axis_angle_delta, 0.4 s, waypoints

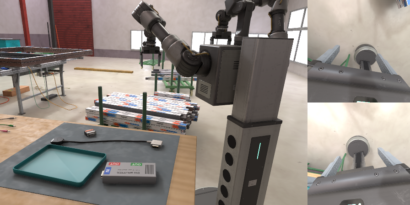R 371 -107 316, 0 0 -100, 0 -100 0, 110. L 559 296 209, 0 0 -100, 0 -100 0, 110. Base. Camera -861 734 404, 91 -30 -30, -31 -95 3

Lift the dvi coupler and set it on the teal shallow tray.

right position: 0.1 0.1 -0.1; rotation: -0.49 0.87 -0.04 0.1
left position: 0.1 0.1 -0.1
base: 4.0 0.3 8.0
